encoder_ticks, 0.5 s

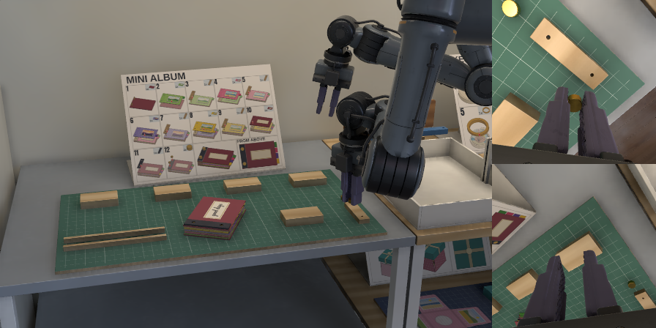R joints -30 -5 5 142 -2 -101 -95, 278 -261 191, 17 0 -99, -99 0 -17, 22. L joints 8 16 -87 109 68 -101 77, 179 -2 68, -1 0 -100, -85 53 1, 15. Torso joints 662. Base. Camera 80 1380 702, 23 -90 -37, -97 -24 -1
1703,1990,2107,3659,2022,898,970,22,2144,2227,1060,3292,2816,904,2928,15,662,0,0,2048

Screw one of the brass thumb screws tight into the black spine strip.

1703,1991,2107,3658,2022,900,971,22,2094,2213,1329,3247,2805,900,3328,10,662,0,0,2048
